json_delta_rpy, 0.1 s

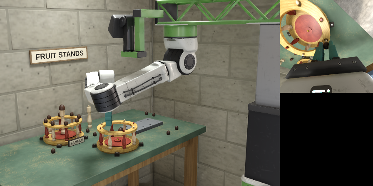R 666 123 160, 0 0 -100, -69 72 0, 19. Base. Camera -462 1088 625, 67 -71 -21, -73 -69 -1

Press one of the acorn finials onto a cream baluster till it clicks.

{"arm": {"position": {"x": -0.2, "y": -0.5, "z": -7.7}, "grip": 0.00}}
